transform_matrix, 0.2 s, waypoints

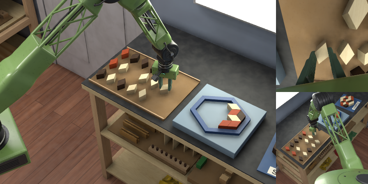R 861 23 29, 0 0 -100, -66 75 -1, 31. Base. Camera 121 -1264 1485, 30 64 -70, 89 -46 -4
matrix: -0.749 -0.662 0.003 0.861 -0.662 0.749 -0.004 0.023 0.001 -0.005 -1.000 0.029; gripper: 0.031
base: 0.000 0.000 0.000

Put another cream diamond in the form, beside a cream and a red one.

matrix: -0.749 -0.662 0.003 0.861 -0.662 0.749 -0.004 0.023 0.001 -0.005 -1.000 0.037; gripper: 0.024
